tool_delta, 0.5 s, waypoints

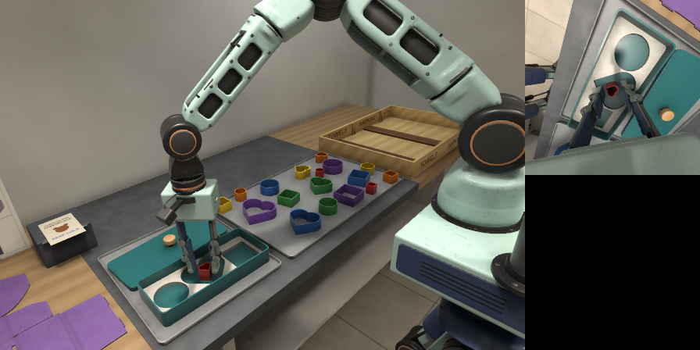R -152 483 577, 1 100 0, -100 1 9, 38. Base. Camera 535, -2 44 90, 100 6 0

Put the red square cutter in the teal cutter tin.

R497497481500500501501
